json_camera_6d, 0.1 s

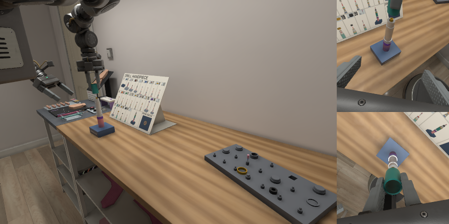R -356 -125 907, 5 95 31, 99 -8 9, 28. L -497 -79 903, 77 61 18, -2 31 -95, 110. Camera 390, -5 -95 -31
{"right": {"position": [-0.356, -0.125, 0.907], "rotation": [-0.115, -0.302, 0.946, 0.992, -0.085, 0.093], "gripper": 0.028}, "left": {"position": [-0.497, -0.079, 0.903], "rotation": [0.639, -0.726, -0.254, -0.021, 0.313, -0.950], "gripper": 0.110}}

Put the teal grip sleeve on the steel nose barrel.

{"right": {"position": [-0.355, -0.121, 0.909], "rotation": [-0.114, -0.302, 0.946, 0.992, -0.085, 0.093], "gripper": 0.000}, "left": {"position": [-0.497, -0.079, 0.903], "rotation": [0.639, -0.726, -0.254, -0.021, 0.313, -0.949], "gripper": 0.110}}
